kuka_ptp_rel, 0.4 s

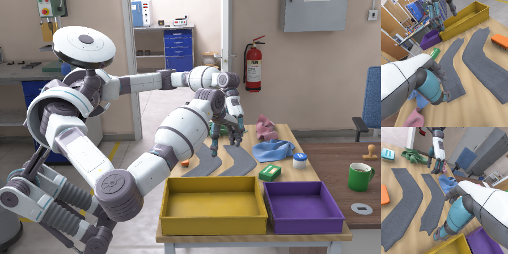R joints 105 55 -52 114 84 -77 5, 712 -176 150, 0 0 -100, 65 76 0, 105, tips 22 -5 153, 30 120 155, 6 121 154. L joints 117 49 -75 97 101 -65 -27, 776 135 79, 0 0 -100, -30 95 0, 35, tips 22 -30 153, 30 -86 155, 6 -86 154. Torso joints 278. Base. Camera 621 -1490 757, -3 93 -37, 100 2 -3

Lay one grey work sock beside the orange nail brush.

R: PTP_REL {A1 -2.30, A2 0.54, A3 -0.40, A4 0.60, A5 -1.47, A6 1.86, A7 -0.41}
R: GRIP(72.1)
R: SET_thumb({thumb_x 0.2, thumb_y 14.1, thumb_z 0.1})
R: SET_index({index_x -0.1, index_y -14.4, index_z 0.1})
R: SET_middle({middle_x 0.1, middle_y -14.0, middle_z 0.0})
L: PTP_REL {A1 -0.79, A2 -0.12, A3 -0.13, A4 -0.01, A5 -0.56, A6 0.63, A7 -0.15}
L: GRIP(35.3)
